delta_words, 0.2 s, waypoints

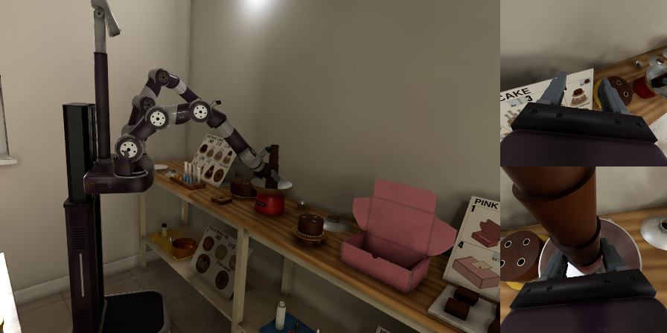R 133 373 1410, 58 57 59, 72 -1 -70, 60. L -128 193 1823, 79 59 14, 18 -1 -98, 62. Base. Camera 543, 2 23 97, 100 -7 0

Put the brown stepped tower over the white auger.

R down 4 near 1 tipaway 0 close 10 L right 0 B500500500
